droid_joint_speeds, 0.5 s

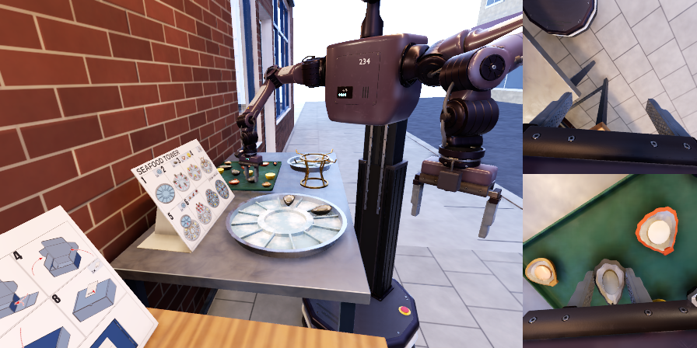R joints 83 103 -126 110 -48 -12 -106, 231 -483 28, 0 0 -100, 29 -96 0, 44. L joints -28 111 12 117 -65 8 126, 380 389 197, 0 0 -100, 0 100 0, 110. Torso joints 786. Base. Camera 974 535 482, -59 -74 -33, -77 63 -5

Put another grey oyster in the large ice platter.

[0.01, 0.08, 0.10, 0.06, -0.11, 0.00, 0.00, 0.66, 0.00, 0.00, 0.00, 0.00, 0.00, 0.00, 0.00, 0.00, 0.000, 0.000, 0.000, 0.000]
